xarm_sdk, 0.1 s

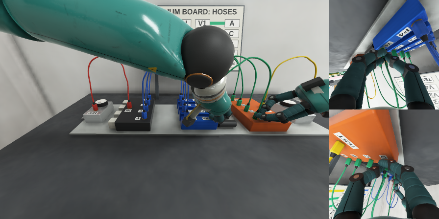R 511 -301 66, 42 58 -70, -91 32 -28, 0, tips 0 -6 143, 12 -4 142, -12 14 147. L 504 -145 73, 60 -41 -69, 74 61 28, 0, tips 0 10 146, 12 -3 145, -12 -7 146. Base. Head 0 29. Camera 197 1 249, 88 0 -48, 0 -100 0
right.set_servo_cartesian([510.9, -301.1, 65.8, -158.3, 41.3, -94.8])
right.set_gripper_position(0)
right.move_thumb(0.0, -5.9, 143.1)
right.move_index(11.5, -3.9, 141.6)
right.move_middle(-11.5, 14.4, 147.4)
left.set_servo_cartesian([504.2, -144.9, 73.2, 157.7, 41.9, 114.0])
left.set_gripper_position(0)
left.move_thumb(0.0, 9.9, 146.1)
left.move_index(11.5, -3.4, 145.3)
left.move_middle(-11.5, -7.2, 146.1)
base.move(0.0, 0.0, 0.0)
head.move(0.1, 28.6)

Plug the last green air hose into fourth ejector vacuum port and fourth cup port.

right.set_servo_cartesian([510.9, -301.5, 66.1, -158.5, 41.4, -94.8])
right.move_thumb(0.0, 19.4, 126.9)
right.move_index(11.5, -17.5, 132.8)
right.move_middle(-11.5, -15.4, 131.5)
left.set_servo_cartesian([505.2, -143.7, 58.3, 158.2, 40.7, 114.4])
left.move_thumb(0.0, -9.2, 137.1)
left.move_index(11.5, 7.7, 141.3)
left.move_middle(-11.5, 3.8, 141.1)
base.move(0.0, -0.2, 0.0)
